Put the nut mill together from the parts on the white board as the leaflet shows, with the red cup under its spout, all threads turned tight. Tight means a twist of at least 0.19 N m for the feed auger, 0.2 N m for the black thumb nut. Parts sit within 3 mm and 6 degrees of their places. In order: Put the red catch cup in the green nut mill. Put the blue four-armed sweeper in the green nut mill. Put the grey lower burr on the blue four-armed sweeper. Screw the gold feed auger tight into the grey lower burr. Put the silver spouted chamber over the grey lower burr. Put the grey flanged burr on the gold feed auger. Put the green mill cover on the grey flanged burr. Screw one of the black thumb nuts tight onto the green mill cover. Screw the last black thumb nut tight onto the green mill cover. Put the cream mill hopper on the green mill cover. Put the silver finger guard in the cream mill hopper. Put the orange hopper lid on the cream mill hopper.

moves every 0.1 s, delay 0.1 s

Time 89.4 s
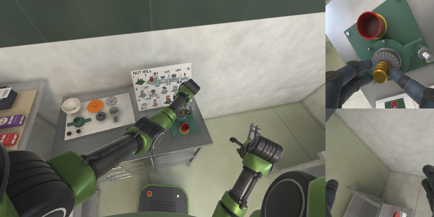C557 R603670316541562566533422553126t500425646i512574647m488574647e543656221 L532701376523597494407524527025t500523644i512480646m488482645e486629304

L499499497500429500500
L500498497500429500500t500501500m500497501
L499499497499428500500t500501500
L500498498499428499500
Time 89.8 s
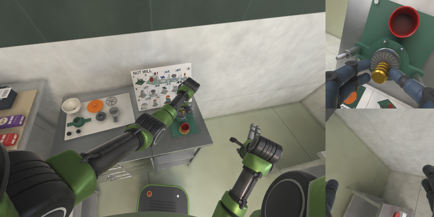C557 R603670316541562566533422553126t500425646i512574647m488574647e543656221 L532701375520597515420524445028t500523645i512478646m488479646e487626307

L500499498500428499500
L500499498500428500500
L500499499500428500500
L500499499500428499500
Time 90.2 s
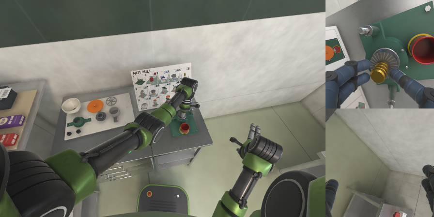C557 R603670316541562566533422553126t500425646i512574647m488574647e543656221 L533701375501597525492525403029t500524645i512478646m488478646e486626307

L501499499500428499500
L501499499500428499500
L500499501500428499500
L499499501500429499500t500496500i500504500m500504500
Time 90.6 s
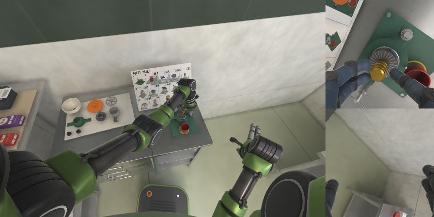C557 R603670316541562566533422553126t500425646i512574647m488574647e543656221 L533701375481597517571525434030t500524645i512478646m488478646e484628306

L499500501501429499500
L500499501501429499500t500496500m500504500
L499499500501428499500t500496500i500504500m500504500
L499499500501436499500t500496500i500504500m500504500
